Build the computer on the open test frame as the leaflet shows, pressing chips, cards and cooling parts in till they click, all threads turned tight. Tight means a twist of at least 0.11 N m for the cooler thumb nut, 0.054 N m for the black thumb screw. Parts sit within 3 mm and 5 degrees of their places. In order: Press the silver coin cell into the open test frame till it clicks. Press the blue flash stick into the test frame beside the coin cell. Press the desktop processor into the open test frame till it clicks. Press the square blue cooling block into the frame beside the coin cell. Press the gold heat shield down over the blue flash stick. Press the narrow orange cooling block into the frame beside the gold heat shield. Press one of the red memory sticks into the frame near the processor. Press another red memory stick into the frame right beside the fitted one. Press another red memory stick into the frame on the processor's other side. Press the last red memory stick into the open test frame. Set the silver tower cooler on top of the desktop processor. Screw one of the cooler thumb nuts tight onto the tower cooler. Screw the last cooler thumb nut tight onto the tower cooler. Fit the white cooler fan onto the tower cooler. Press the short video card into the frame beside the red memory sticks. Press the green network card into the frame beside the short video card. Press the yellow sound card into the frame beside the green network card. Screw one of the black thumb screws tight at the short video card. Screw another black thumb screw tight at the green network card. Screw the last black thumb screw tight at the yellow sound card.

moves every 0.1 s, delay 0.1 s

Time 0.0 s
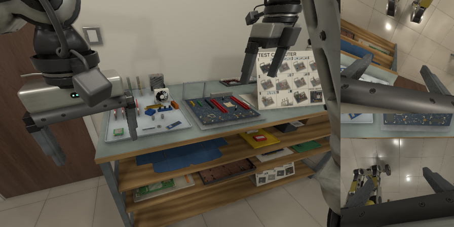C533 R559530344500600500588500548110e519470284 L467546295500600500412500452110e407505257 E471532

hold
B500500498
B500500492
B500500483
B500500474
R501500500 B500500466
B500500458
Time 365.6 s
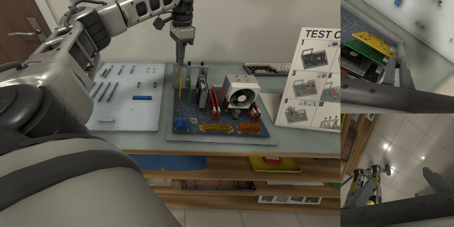C545 R627526200500600500569500428110e560465224 L508560383500600500470500595011e449522344 E546545

L500500500500550500500
L500500500500561500500
L500500500500561500500
L500500500500562500500
L500500500500562500500e500497500
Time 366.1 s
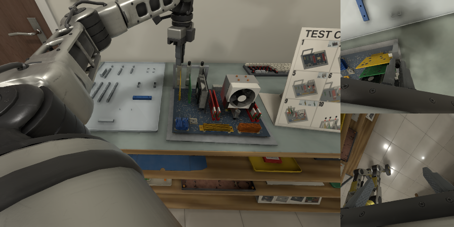C545 R627526200500600500569500428110e560465224 L508560383500600500557500582011e449522344 E546545

L500500500500562500500
L500500500500561500500
L500500500500561500500
L500500500500562500500
L500500500500562500500
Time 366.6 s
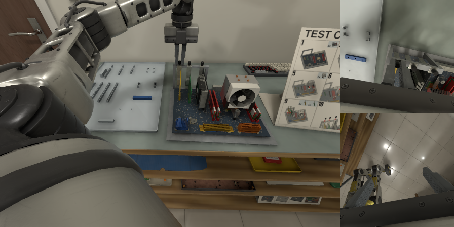C545 R627526200500600500569500428110e560465224 L508560383500600500599500484011e449522344 E546545

L500500500500561500500
L500500500500561500500
L500500500500562500500
L500500500500562500500e499497499
L500500500500562500500
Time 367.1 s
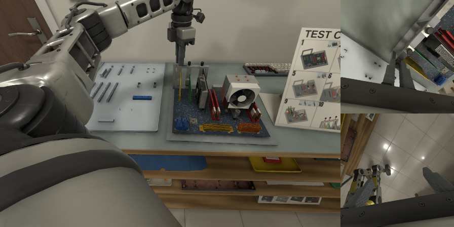C545 R627526200500600500569500428110e560465224 L508560383500600500528500404011e449523344 E546545

L500500500500561500500
L500500500500561500500
L500500500500562500500
L500500500500562500500
L500500500500562500500
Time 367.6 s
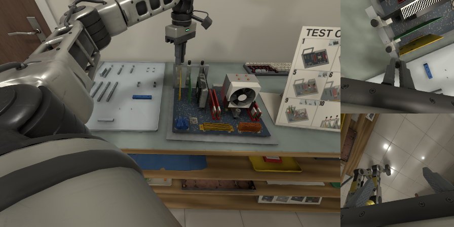C545 R627525200500600500569500428110e559465224 L508560383500600500426500433011e449522344 E546545

L500500500500561500500
L500500500500561500500e500496500
L500500500500562500500
L500500500500562500500
L500500500500557500506
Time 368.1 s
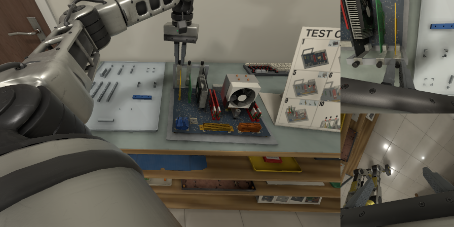C545 R627526200500600500569500428110e560465224 L508560383500600500404500527011e449521344 E546545

L500500500500536500500
L500500500500514500500
hold
hold
L500500500500500500500
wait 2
L500500500500475500500
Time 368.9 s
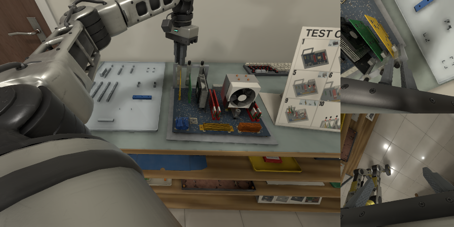C545 R627526200500600500569500428110e559465224 L508560383500600500432500574017e449522344 E546545

L500500500500450500500
L500500500500439500500
L500500500500439500500
L500500500500439500500
L500500500500438500500e500497500
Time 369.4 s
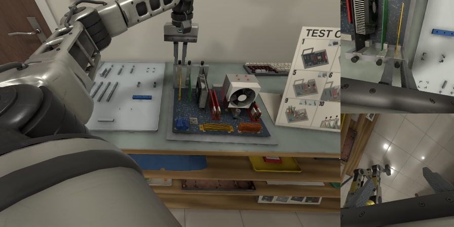C545 R627526200500600500569500428110e559465224 L508560383500600500400500503017e449522344 E546545

L500500500500438500500
L500500500500438500500
L500501500500439500500
L500500500500439500500
L500500500500438500500
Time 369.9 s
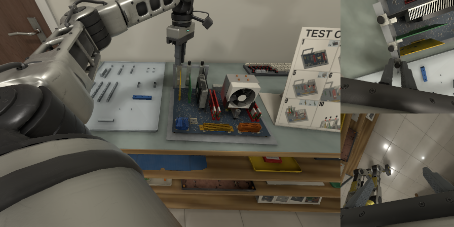C545 R627526200500600500569500428110e560465224 L508560383500600500454500411017e449522344 E546545

L500500500500438500500
L500500500500439500500e498497499
L500500500500439500500
L500500500500438500500
L500500500500438500500
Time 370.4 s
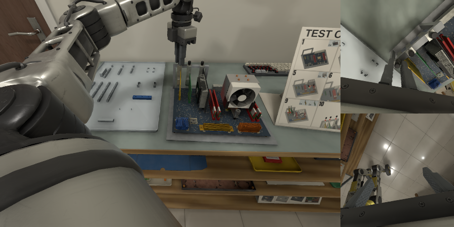C545 R627526200500600500569500428110e560465224 L508560383500600500560500420017e449521344 E546545

L500500500500438500500
L500500500500439500500
L500500500500439501500
L500500500500438501500
L500500500500438500500
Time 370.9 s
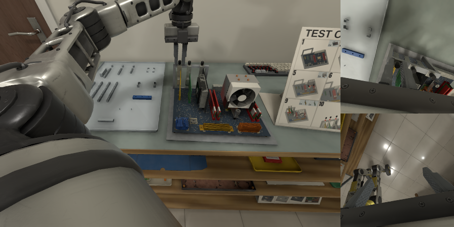C545 R627526200500600500569500428110e560465224 L508560383500600500600500508017e449522344 E546545

L500500500500439500500e500497500
L500500500500439500500
L500500500500438500500
L500500500500438500500
L500500500500443500491
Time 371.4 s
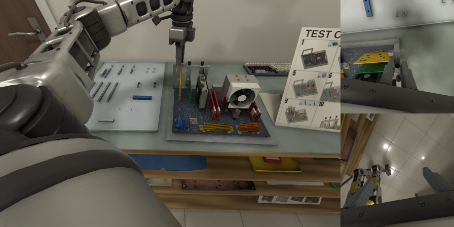C545 R627526200500600500569500428110e560465224 L508560383500600500525500597017e449522344 E546545

L500500500500464500500
L500500500500486500500
hold
hold
hold
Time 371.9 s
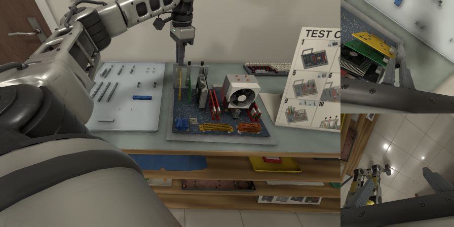C545 R627526200500600500569500428110e560465224 L508560383500600500470500595011e449522344 E546545

L500500500500525500500
L500500500500550500500
L500500500500561500500e500498500
L500500500500561500500
L500500500500561500500
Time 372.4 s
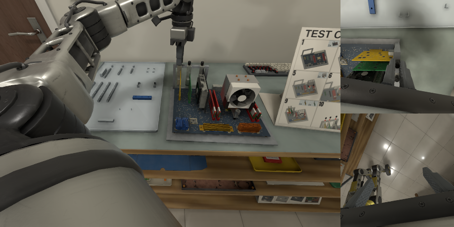C545 R627526200500600500569500428110e560465224 L508560383500600500537500593011e449522344 E546545

L500500500500562500500
L500500500500562500500
L500500500500562500500
L500500500500562500500
L500500500500561500500e500497500
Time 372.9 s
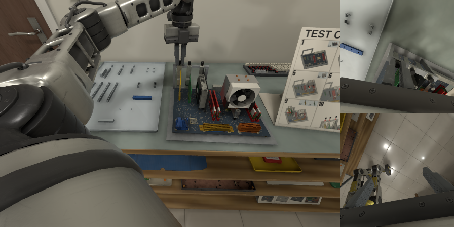C545 R627526200500600500569500428110e560465224 L508560383500600500600500506011e449523344 E546545

L500500500500561500500
L500500500500562500500
L500500500500562500500
L500500500500561500500
L500500500500561500500
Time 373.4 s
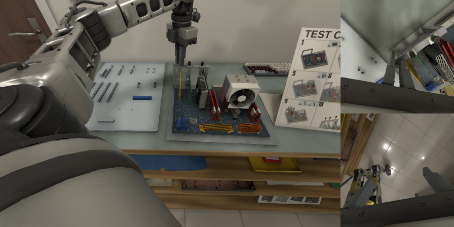C545 R627526200500600500569500428110e560465224 L508561383500600500549500413011e449522344 E546545

L500500500500562500500
L500500500500562500500
L500500500500562500500
L500500500500561500500e500497500
L500500500500561500500
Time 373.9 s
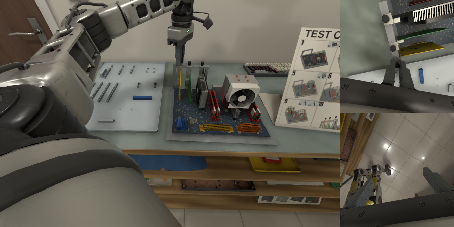C545 R627526200500600500569500428110e560465224 L508561383500600500443500418011e449523344 E546545

L500500500500562500500
L500500500500562500500
L500500500500562500500
L500500500500561500500
L500500500500561500500
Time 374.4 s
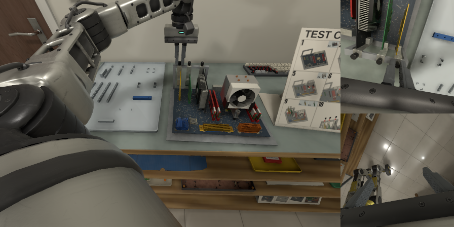C545 R627526200500600500569500428110e560465224 L508561383500600500401500516011e449523344 E546545

L500500500500558500506
L500500500500537500500
L500500500500514500500
hold
hold
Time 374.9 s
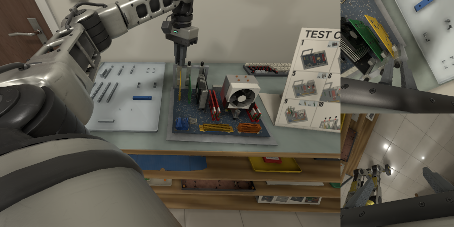C545 R627526200500600500569500428110e560465224 L508561383500600500432500574017e449523344 E546545

hold
L500500500500475500500e499496499
L500500500500450500500
L500499500500439500500
L500500500500439500500
L500501500500438500500
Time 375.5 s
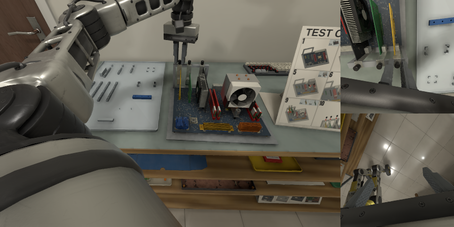C545 R627525200500600500569500428110e559465224 L508560383500600500403500525017e449521344 E546545

L500500500500438500500
L500500500500439500500
L500500500500439500500
L500500500500438500500
L500500500500438500500e498497499
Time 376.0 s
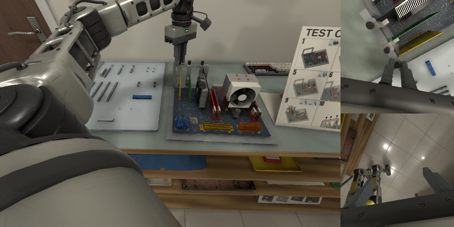C545 R627525200500600500569500428110e559465224 L508560383500600500435500424017e449522344 E546545

L500500500500439500500
L500499500500439500500
L500500500500438500500
L500500500500438500500
L500500500500438500500
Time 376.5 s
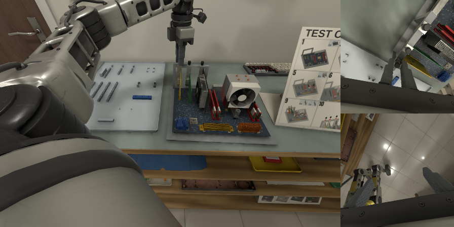C545 R627526200500600500569500428110e560465224 L508560383500600500541500409017e449522344 E546545

L500500500500439500500
L500500500500439500500
L500500500500438500500e498497499
L500500500500438501500
L500500500500439501500
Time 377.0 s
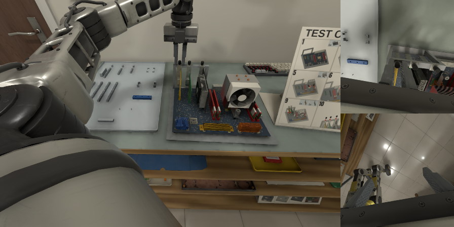C545 R627526200500600500569500428110e560465224 L508560383501600500600499497017e449522344 E546545

L500500500500439500500
L500500500500438500500
L500500500500438500500
L501500500500439500500
L500500500500439500500
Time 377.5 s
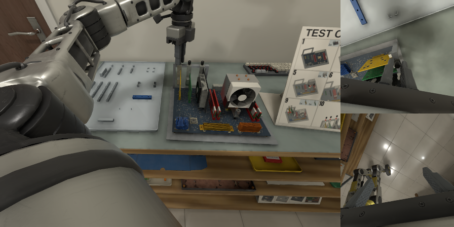C545 R627525200500600500569500428110e559465224 L508560383500600500545500589017e449522344 E546545

L500500500500442500483e500497500
L500500500500463500500
L500500500500486500500
hold
hold
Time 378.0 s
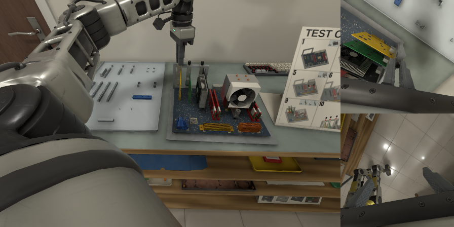C545 R627526200500600500569500428110e559465224 L508560383500600500470500595010e449521344 E546545

hold
L500500500500525500500
L500500500500549500500
L500500500500559500500
L500500500500560500500
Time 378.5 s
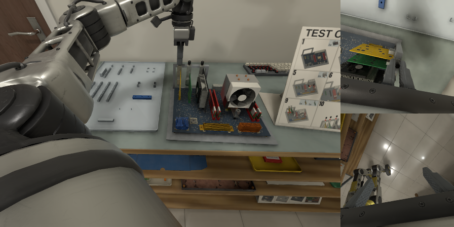C545 R627526200500600500569500428110e559465224 L508560383500600500515500599010e449522344 E546545

L500500500500560500500
L500500500500560500500
L500500500500560500500
L500500500500560500500e500498500
L500500500500560500500
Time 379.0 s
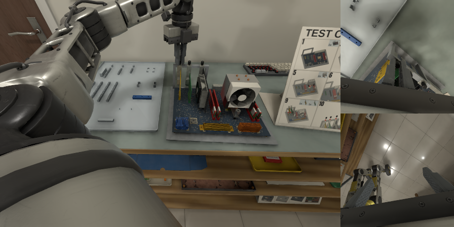C545 R627526200500600500569500428110e559465224 L508560383500600500595500532010e449522344 E546545

L500500500500561500500
L500500500500561500500
L500500500500560500500
L500500500500560500500
L500500500500560500500
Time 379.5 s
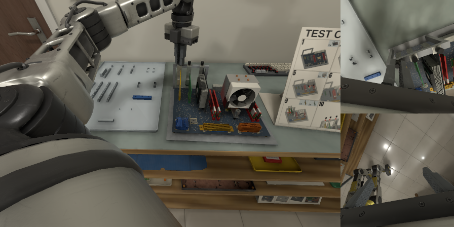C545 R627526200500600500569500428110e560465224 L508560383500600500572500430010e449522344 E546545

L500500500500561500500e500497500
L500500500500561500500
L500500500500561500500
L500500500500561500500
L500500500500561500500
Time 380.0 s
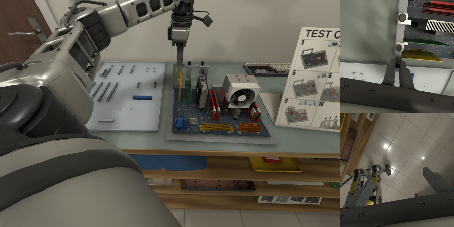C545 R627526200500600500569500428110e560465224 L508560383500600500471500404011e449522344 E546545

L500500500500561500500
L500500500500561500500
L500500500500560500500
L500500500500561500500e500497500
L500500500500557500500
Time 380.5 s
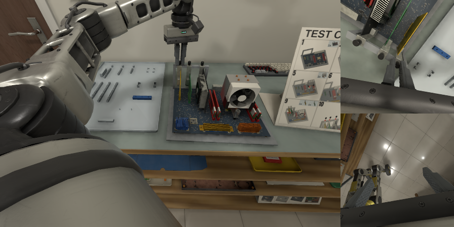C545 R627526200500600500569500428110e560465224 L508560383500600500402500482011e449523344 E546545

L500500500500537500500
hold
hold
hold
L500500500500515500500
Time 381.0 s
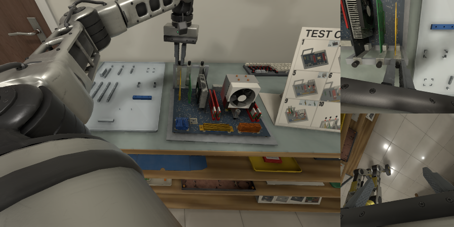C545 R627526200500600500569500428110e560465224 L508560383500600500403500526010e449522344 E546545

L500500500500527500500
L500500500500522500500
hold
hold
hold
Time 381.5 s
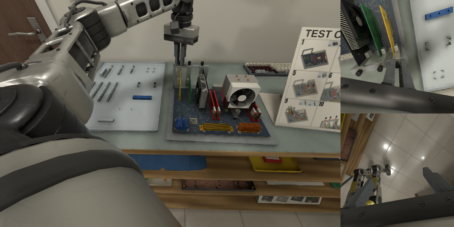C545 R627526200500600500569500428110e560465224 L508560383500600500413500550010e449522344 E546545

L500500500500515500500
L500500500500528500500
L500500500500522500500
L500500500500509500500
hold
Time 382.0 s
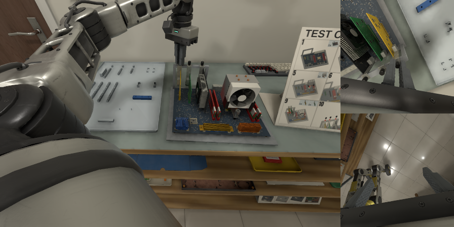C545 R627526200500600500569500428110e560465224 L508560383500600500430500571010e449522344 E546545

hold
L500500500500500500510
hold
hold
hold
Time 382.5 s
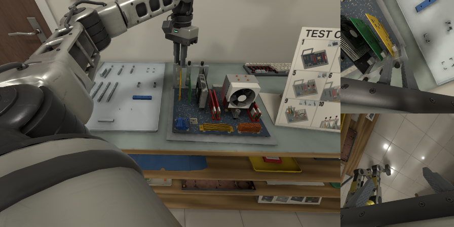C545 R627526200500600500569500428110e560465224 L508560383500600500430500572020e449522344 E546545

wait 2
L500495500
L500489500
L500480500
L500472500
L500466500
L500466500500500500530e509482499
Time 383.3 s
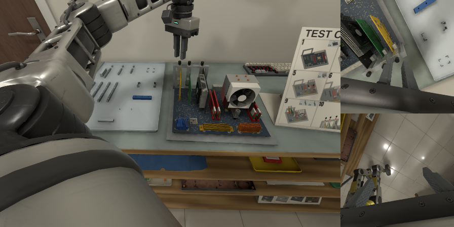C545 R627526200500600500569500428110e560465224 L508553383500600500430500572020e451520344 E546545

L500473500e507481498
L500482500e504486498
L500492500
L500498500
hold
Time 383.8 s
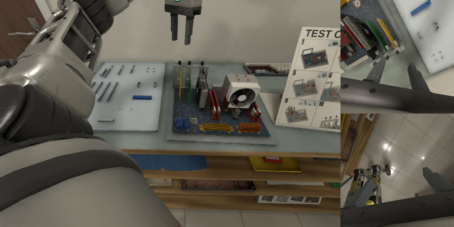C545 R627526200500600500569500428110e560465224 L508540383500600500431500572050e454512343 E546545

hold
hold
hold
hold
hold
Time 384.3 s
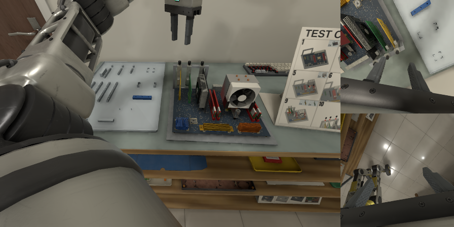C545 R627526200500600500569500428110e560465224 L508540383500600500430500572050e454512343 E546545

hold
hold
hold
hold
hold
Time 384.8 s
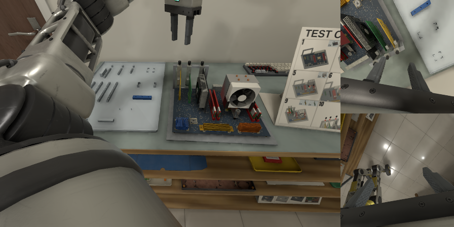C545 R627526200500600500569500428110e560465224 L508540383500600500430500572050e454513343 E546545

done
